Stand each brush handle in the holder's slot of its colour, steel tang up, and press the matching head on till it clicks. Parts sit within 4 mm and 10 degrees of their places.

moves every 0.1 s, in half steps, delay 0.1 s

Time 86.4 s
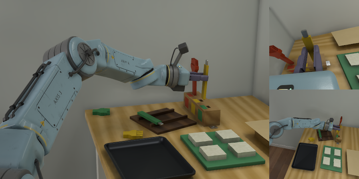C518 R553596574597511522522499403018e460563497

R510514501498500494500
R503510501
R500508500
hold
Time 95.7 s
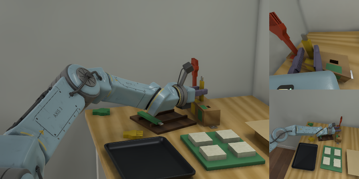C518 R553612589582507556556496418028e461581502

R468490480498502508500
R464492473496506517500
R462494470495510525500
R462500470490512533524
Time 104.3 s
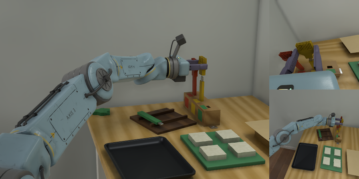C518 R552590586597503526526499403042e469578499

R503508501
R500510500
R498510501
R500510500
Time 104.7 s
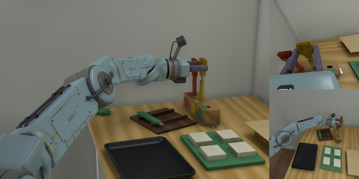C518 R553592586597503525525499403042e470580499

hold
hold
hold
R500508500
R500514500
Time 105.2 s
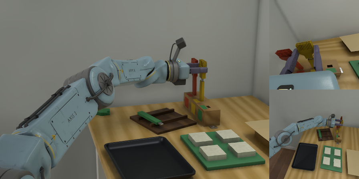C518 R553593586597503525525499403042e470581500

R500518500
R500516500
R500514500
hold
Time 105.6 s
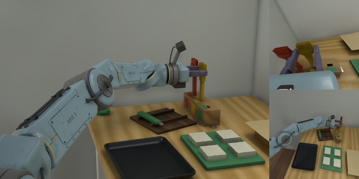C518 R553595586597503525525499403042e470583500

R500508500498500501500
hold
hold
R501500502
R501494502
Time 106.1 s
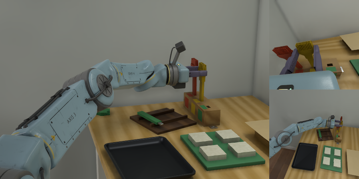C518 R552595586597502525525499403042e470582500

R502488499
R499484498
R500488500
hold
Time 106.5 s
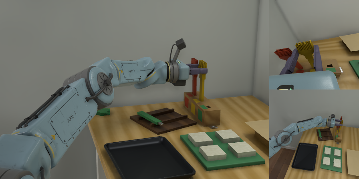C518 R552593586597503525525498403042e470581500

hold
hold
R500508500
R500514500
R500514500
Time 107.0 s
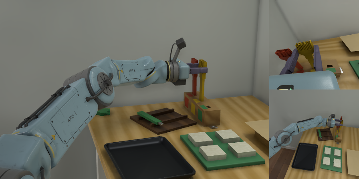C518 R553593586597503525525498403042e470581500

R500508500500500500510
R500504500500500500505
hold
hold
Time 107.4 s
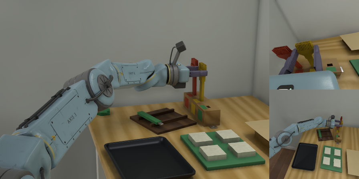C518 R553596586597503525525498403049e470582500

hold
R501500497
hold
R499498498
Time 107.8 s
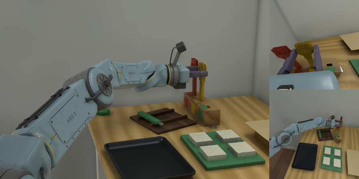C518 R553596586597503525525498403047e470582500

hold
hold
hold
R491498497
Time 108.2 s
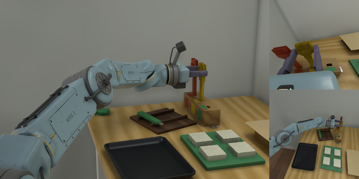C518 R553595586597503525525498403047e469581500

R478496492
R463492491503504508500
R455492489506510517500
R452494485511514524500
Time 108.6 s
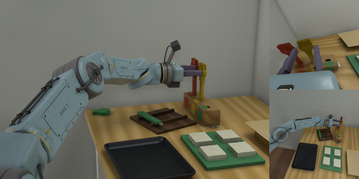C518 R547594584597507523523501403047e464575500

R457498485511516528481
R464502485513518532500
R469508489513520532500
R471512488513520532500
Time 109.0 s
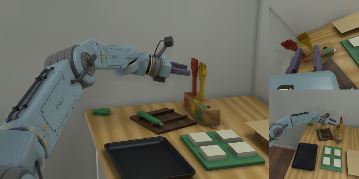C518 R538594581596526512509513401028e460568499

R467514486513518532500
R463512483513518532500
R460516486512518533500
R460518486513518532500
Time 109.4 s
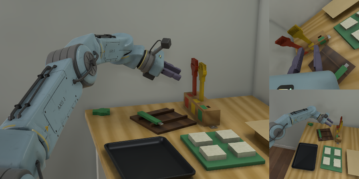C518 R531597578588548503491523403028e461567499

R461518484513518532500
R462520486513518532500
R466522488513518532500
R468524487513518532500
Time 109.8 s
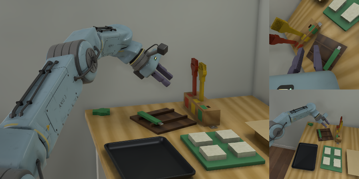C518 R523601574574567497471528408028e461564497

R471526488513518532500
R471526488513520532500
R472526490513518532500
R475528490512518533500
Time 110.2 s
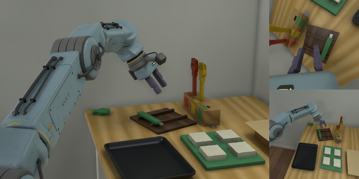C518 R515608571553585496450527418028e465560495

R477528491512518533500
R480528494513518532500
R481526493513518532500
R482526495513518532500
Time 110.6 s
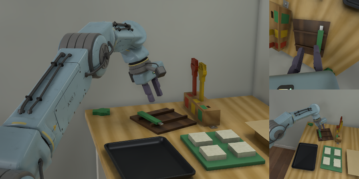C518 R511613570533594498435521427028e469558493

R486526497513518532500
R489524498513518532500
R492522498513518532500
R493518500513516527500
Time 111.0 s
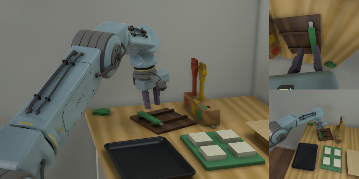C518 R508619569509599505422510438028e476556490

R496516500510514522500
R497514502505510516500
R498512501504506509500
R500508500503502505500
